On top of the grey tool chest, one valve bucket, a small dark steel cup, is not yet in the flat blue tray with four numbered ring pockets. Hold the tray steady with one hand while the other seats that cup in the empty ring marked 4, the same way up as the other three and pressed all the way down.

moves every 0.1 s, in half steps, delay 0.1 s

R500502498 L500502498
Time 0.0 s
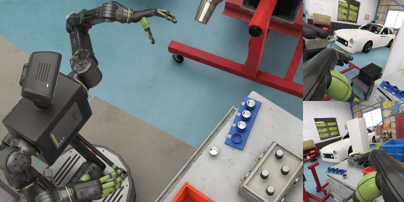C561 R441888399547549574587460471096t515488623i521606624m504606625r487607622l472604602e384950360 L491879543566556450426534442096t515512623i521394624m504394625r487393622l472396602e395917581

Lm500502500
Li498500500m500519499r500511501l500502501
Li496500500m500544485r500542494l502524507
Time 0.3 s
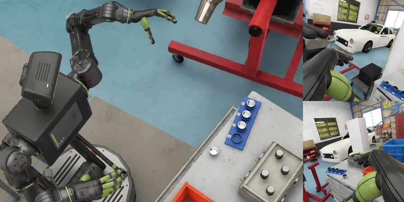C561 R441888399547549574587460471096t515488623i521606624m504606625r487607622l472604602e384950360 L491879542566556450426534441096t515512623i521394624m504396625r487394622l472396602e395917581

Li495500500m501555462r502563467l506554496
Lm502540457r503550448l507560468
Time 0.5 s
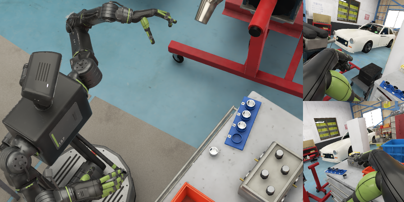C561 R441888399547549574587460471096t515488623i521606624m504606625r487607622l472604602e384950360 L491879542566556450426534441091t515512623i519395624m504417622r487411622l472403606e395917581

Li498500500m502517470l505537455
Ll501511465
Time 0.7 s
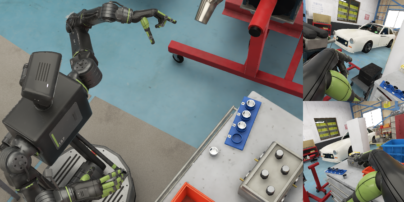C561 R441888399547549574587460471096t515488623i521606624m504606625r487607622l472604602e384950360 L491879542566556450426534441072t515512623i516396624m505455585r490460580l478459586e395917581

Lm500501494l500500486
Lm500500495r500499495l500499494
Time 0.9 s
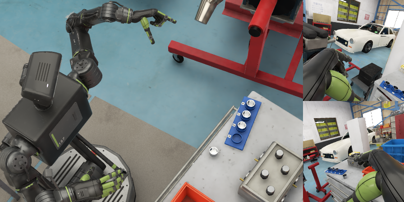C561 R441888399547549574587460471096t515488623i521606624m504606625r487607622l472604602e384950360 L491879542566556450426534441072t515512623i515395624m506457579r490461571l478462564e395917581

Rt507504501i500503499m500501500
Rt537527501i501509496m500509499r500504499
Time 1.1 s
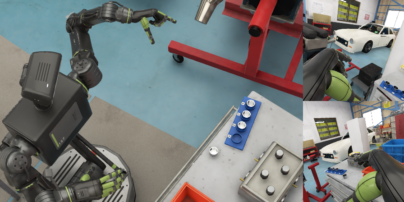C561 R441888399547549574587460471096t515488623i521606624m504606625r487607622l472604602e384950360 L491879542566556450426534441072t515512623i515395624m506457575r490460568l478461561e395917581

Rt558557487i503525486m500522495r499513495l497504497
Rt549581466i505530479m500538483r497528485l494509493
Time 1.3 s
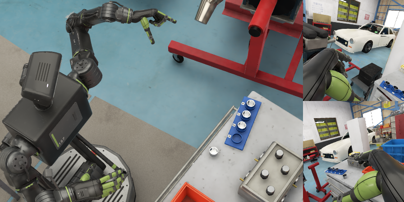C561 R441888399547549574587460471094t540503625i522611622m504612625r487609621l472605602e384950360 L491879542566556450426534441072t515512623i515394624m506457574r490460566l479461560e395917581

Rt509586453i504527478m500535479r496530480l490516486
Rt485560464r496521484l491516485
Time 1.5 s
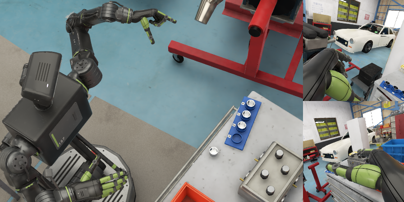C561 R441888399547549574587460471063t579557603i525632609m504639615r485628612l468609600e384950360 L491879542566556450426534441072t515512623i515394624m506457574r490460566l479461560e395917581

Rt481531481i501505495l495508492
Rt489510494i501502497m501500500r499502498l498502497
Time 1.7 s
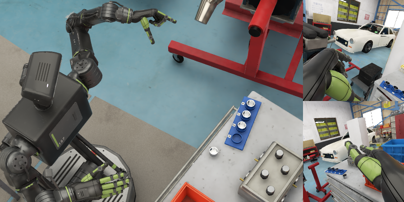C561 R441888399547549574587460471033t566597578i526639603m504651604r483642601l462619590e384950360 L491879542566556450426534441072t515512623i515394624m506457574r490460566l479461560e395917581

Rt495497506i502494505m501470520r501488510l499498501
Rt491489514i502484512m501415515r504440521l502474513
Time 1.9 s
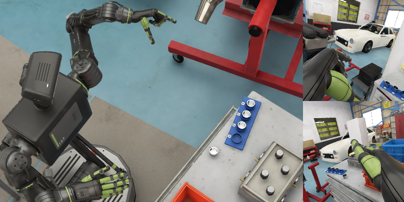C561 R441888399547549574587460471027t559602575i526638604m504650605r483642601l462618592e384950360 L491879542566556450426534441072t515512623i515394624m506457574r490460566l479461560e395917581

Rt484482517i503482513m501395472r507402491l511434504
Rt477484512i502481510m501426443r506415449l516424471
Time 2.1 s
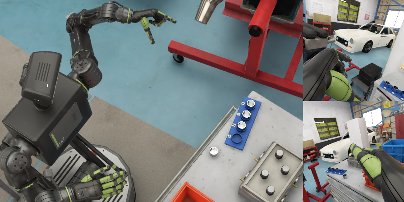C561 R441888399547549574587460471000t554594586i528625614m505588625r485602621l463601602e384950360 L491879542566556450426534441072t515512623i515394624m506457574r490460566l479461560e395917581

Rt482490504i501489504r504460440l511452450
Rt491496501i500494501l507486464
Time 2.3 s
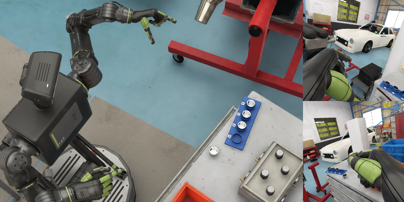C561 R441888399547549574587460471000t538584594i529612622m505540578r490538579l474540582e384950360 L491879542566556450426534441072t515512623i515394624m506457574r490460566l479461560e395917581

Rt498497500i500499499m500500493l503500487
Rt500497501m500501495r500500498l501500497 Lt500499500i500501500
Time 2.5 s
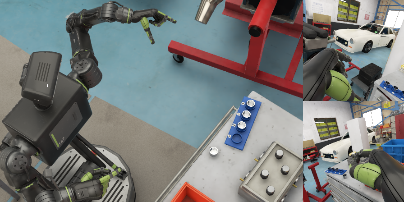C561 R441888399547549574587460471000t533582594i529609622m506539569r490538561l478537560e384950360 L491879542566556450426534441072t515512623i515394624m506457574r490460566l479461560e395917581

R513506507499500504500t500497501r500500499 L512506490502504502500t500488501i500511501e525502505
R535514520496502511500l500500498 L532512476503510507500t500486501i500513501e555500512
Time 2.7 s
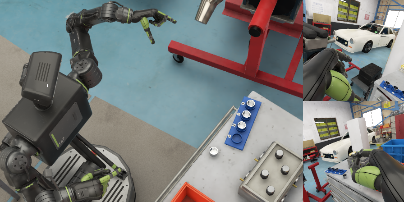C561 R441888399547549573587460471000t533580594i529609621m506540565r490538559l478536557e384950360 L491879542565556450426534442070t515511623i515396624m506457574r490460566l479461560e395917581

R559520531492504517500l500500498 L551522460504514509500t500485501i500515501e567486514
R575524540492504517500 L563532444506516511500t500497500i500504500e564470516
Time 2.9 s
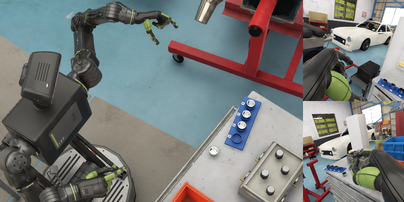C561 R445890401545553572589464472000t533579595i529609621m506540564r490538559l478536556e386948360 L495881539561559447422532446053t515500624i515407625m506457574r490460566l479461560e401917582

R580526545494504517500l500501499 L565536432506516511500t500488500i500514500m500500499r500500498l500500499e558454516
R582528548494504517500 L564540428506516509500t500495500i500504500m500499500r499500500l501500500
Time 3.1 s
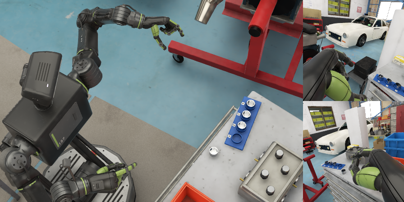C561 R452892405542557571590468472000t533578595i529609621m506540564r490538559l478536555e391946361 L500884534557562446419530450048t515496624i515411625m506457574r490460566l479461560e408914583

R582532546492504517500l500501499 L559542424506514509500t500484500i500514500m500500499r500500499l500500499
R582534546492504517500e544470515 L555544422504514509500t500501500i500497500m500500501r500500501l500500501
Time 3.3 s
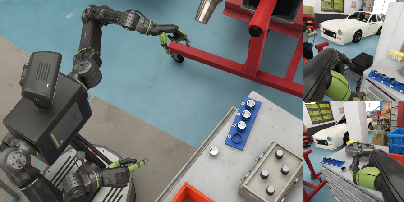C561 R460895410539561569592473471000t533578595i529609621m506540564r490538559l478537555e397943363 L507888526551565444415528456039t515491624i515418625m506456574r490460565l479461559e414909584

R577534543492506517500e539464508 L552546419504516509500t500503500
R569534539493506515500e531460498 L546546418504516511500
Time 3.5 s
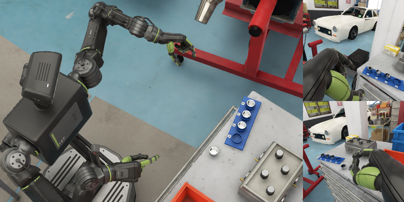C561 R472900416535567566594480471000t533578595i529609621m506540564r490538559l478538554e402940365 L515894516544569442411525462034t515487625i515419626m506456574r490460566l478461560e423905584

R559530533496504511500e522460492 L542546417506514511500
R544522524e512468490 L538548414506514509500
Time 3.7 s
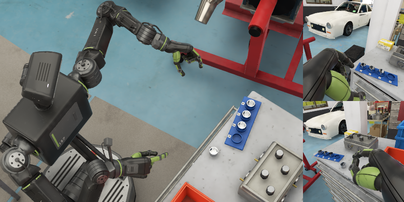C561 R479903420532570563594484470000t533578595i529609621m506540564r490538559l478538554e406936365 L519899507537572441408521468040t515491625i515415625m506456575r490460566l478461560e432902583

R526514514e504480491 L535548411504516509500
R509506504 L533546413504516509500
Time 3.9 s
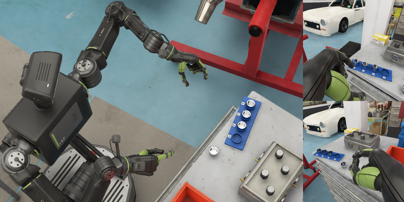C561 R483905423531571563594486469000t533578595i529609621m506540564r490538559l478538554e407932364 L524905497531574441405519474041t515491625i515415625m506456575r490460566l478461560e442900580

L529546412506516509500
L527548410506514509500
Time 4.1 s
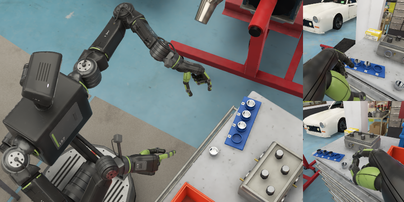C561 R484906423532571563594486469000t533578595i529609621m506540564r490538559l478538554e407931363 L527910488524576440403515481041t515491625i515415625m506456575r490460566l478461560e450898577

L525548409504514509500
L523548409504516509500
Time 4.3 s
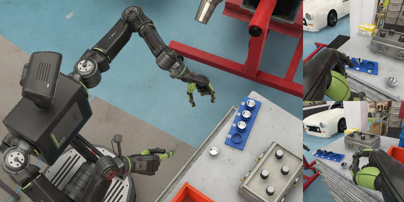C561 R484906423532571563594486469000t533578595i529609621m506540564r490538559l478538554e407931363 L530915478518579441402512486041t515491625i515415625m506456575r490460566l478461560e459897571

L521548408504516511500
L519548410504514511500
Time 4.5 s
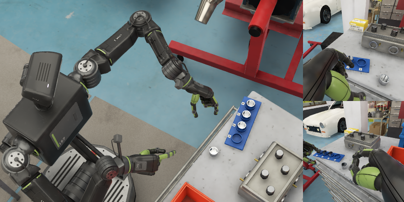C561 R484906423532571563594486469000t533578595i529609621m506540564r490538559l478538554e407931363 L532920468511580441401508493041t515491625i515415625m506456575r490460566l478461560e467897565

L516550415506514509500e558502437
L514548423504516509500e550502439
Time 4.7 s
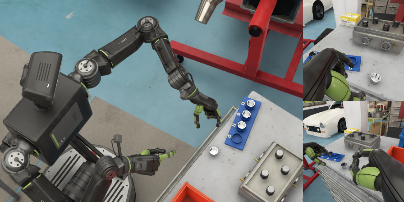C561 R484906423532571563594486469000t533578595i529609621m506540564r490538559l478538554e407931363 L534926458504581442400504498041t515491625i515415625m506456575r490460566l478461560e475898557

L511542437503512507500e537504449
L505538456
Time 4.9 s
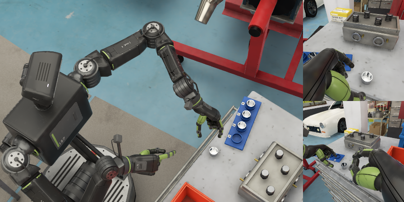C561 R484906423532571563594486469000t533578595i529609621m506540564r490538559l478538554e407931363 L536931450498582443400500504041t515491625i515415625m506456575r490460566l478461560e480898551

L501524476
hold
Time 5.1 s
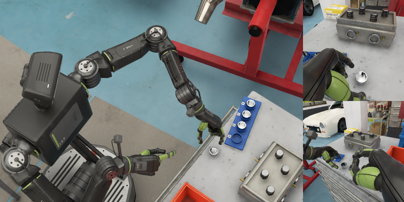C561 R484906423532571563594486469000t533578595i529609621m506540564r490538559l478538554e407931363 L536935446497583444400499505041t515491625i515415625m506456575r490460566l478461560e483899546

L498502500
hold
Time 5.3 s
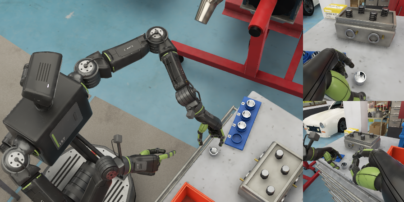C561 R484906423532571563594486469000t533578595i529609621m506540564r490538559l478538554e407931363 L536935445497583444400500505041t515491625i515415625m506456575r490460566l478461560e483900545

hold
hold
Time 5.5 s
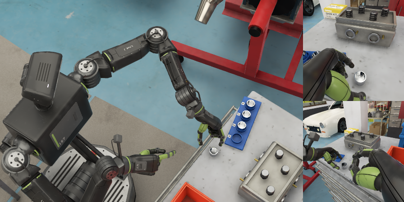C561 R484906423532571563594486469000t533578595i529609621m506540564r490538559l478538554e407931363 L536935446497583444400500505041t515491625i515415625m506456575r490460566l478461560e483900545

R496502499
R494502499 L496500499
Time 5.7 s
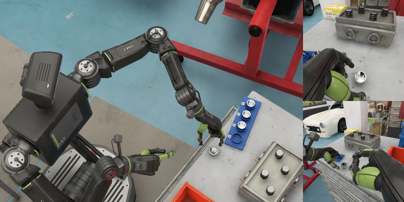C561 R484906423532571563594486469000t533578595i529609621m506540564r490538559l478538554e407931363 L536935446497583444400500505041t515491625i515415625m506456575r490460566l478461560e483900545

hold
hold
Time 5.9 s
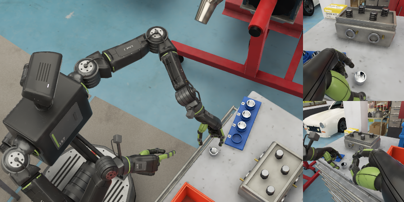C561 R483906423532571563594486469000t533578595i529609621m506540564r490538559l478538554e407931363 L536935445497583444400500505041t515491625i515415625m506456575r490460566l478461560e483900545

L498502500t500499500i500501500
L505508495t500495500i500505500
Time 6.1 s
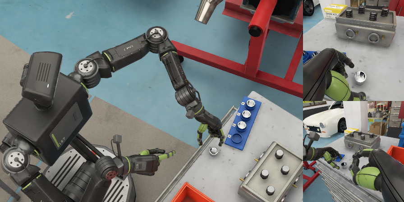C561 R483906423532571563594486469000t533578595i529609621m506540564r490538559l478538554e407931363 L536935445497583444400500505041t515491625i515415625m506456575r490460566l478461560e483900545

L512516490
L513524486i500505500
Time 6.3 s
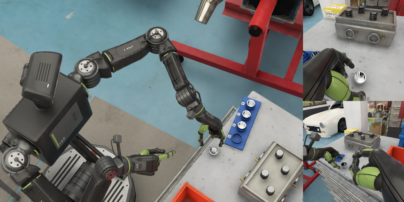C561 R483906423532571563594486469000t533578595i529609621m506540564r490538559l478538554e407931363 L537936445497583444400500505038t515490625i515417625m506456575r490460566l478461560e484900545

L507528487t500497500i500503500
L503526486i500504500m500500499l501500499
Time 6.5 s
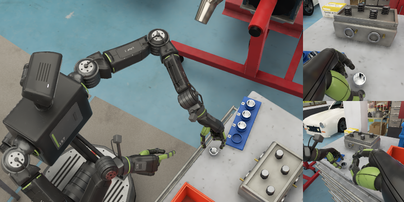C561 R483906423532571563594486469000t533578595i529609621m506540564r490538559l478538554e407931363 L538938444497583444400500505034t515487625i515420625m506456575r490460566l478461560e485901543

L500522490t501486498i501515498m500500497r500500498l501500498
L499514494t500495499i500506499m500500499r500500499l500500499
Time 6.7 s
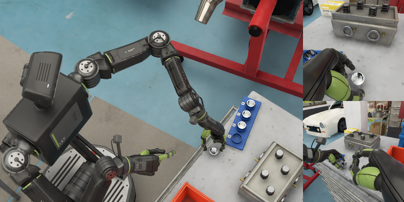C561 R483906423532571563594486469000t533578595i529609621m506540564r490538559l478538554e407931363 L539942442497583444400500505030t515485625i515423625m506456574r490460566l479461560e485902542

Lt500502500i500496500m500500501r500500501
Lt499507501i499491501r500500501l500500501
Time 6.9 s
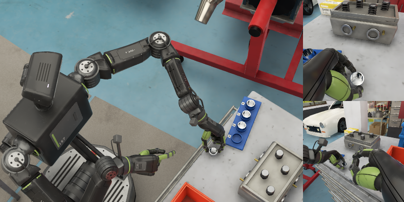C561 R483906423532571563594486469000t533578595i529609621m506540564r490538559l478538554e407931363 L539943441497583444400500505019t516478624i516431624m506456573r490460565l479461559e486903541

hold
Lt500499500i499500500
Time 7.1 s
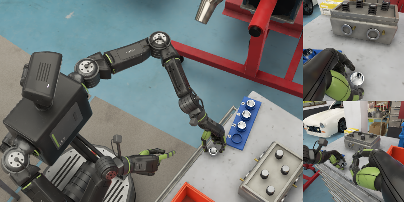C561 R483906423532571563594486469000t533578595i529609621m506540564r490538559l478538554e407931363 L539943441497583444400500505029t515483624i515423625m506456574r490460566l479461559e486903541

L494500499t500494500i500505500m500500499r500500499l500500499
Li500504500m500500501r499500500l501500500
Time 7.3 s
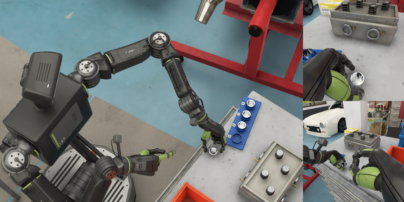C561 R483906423532571563594486469000t533578595i529609621m506540564r490538559l478538554e407931363 L539943441497583444400500505028t515483624i515423625m506456574r490460566l479461560e486903541

L494500499t500495500i500505500m500500501r500500501
Lt500496500i500504500r500500501l500500501
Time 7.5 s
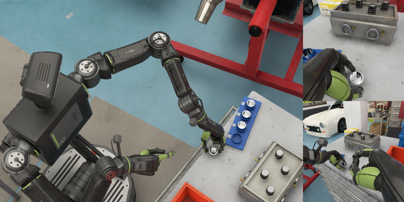C561 R483906423532571563594486469000t533578595i529609621m506540564r490538559l478538554e407931363 L539943441497583444400500505022t515479624i515426625m506457574r490460566l479461559e486903541

Lt500496500i500504500
Lt500496500i500504500
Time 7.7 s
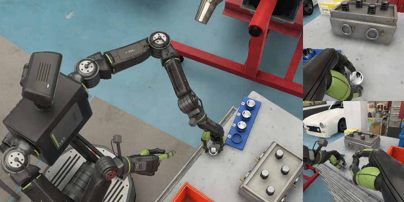C561 R483906423532571563594486469000t533578595i529609621m506540564r490538559l478538554e407931363 L538943441497583444400500505019t515477624i515429625m506457575r490460567l479461560e486903541

Lt500496500i500505500
Lt500498499i500502499m500500499r500500499
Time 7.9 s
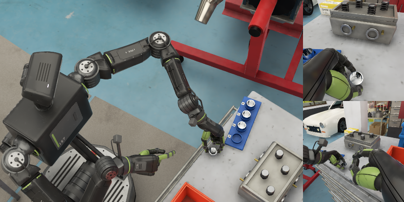C561 R483906423532571563594486469000t533578595i529609621m506540564r490538559l478538554e407931363 L538943441497583444400500505017t515475625i515430625m506457575r490460567l478461560e486903541

Lt500494498i501506498m500500498r500500498l501500498
Lt501489497i502510497m500500497r500500497l501500497
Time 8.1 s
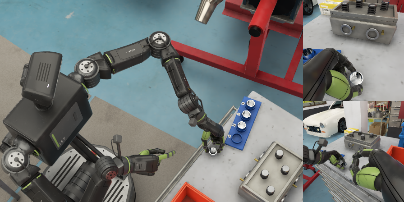C561 R483906423532571563594486469000t533578595i529609621m506540564r490538559l478538554e407931363 L538943441497583444400500505017t515475625i515430625m506457575r490460566l478461560e486903541

Li501510498m500500497r500500497
R500504502 L498496500500502500500m500500497r500500497l501500497
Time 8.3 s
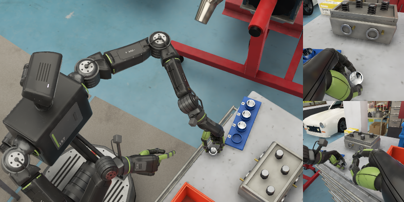C561 R483906423532571563594486469000t533578595i529609621m506540564r490538559l478538554e407931363 L539943441497583444400500505016t515474624i516431625m506456573r490460565l479461558e486903541

R518512510500500502500 L504480501500512500500m500500497r500500497
R538524522497500504500e514478501 L511460506500522500500m500500497r500500497l501500498
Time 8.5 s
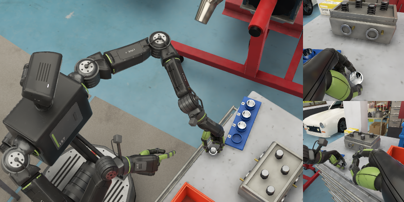C561 R484906423532571563594486469000t533578595i529609621m506540564r490538559l478538554e407931363 L538942441497583444400500505015t515474624i515431625m506456571r490460563l479461557e486902541

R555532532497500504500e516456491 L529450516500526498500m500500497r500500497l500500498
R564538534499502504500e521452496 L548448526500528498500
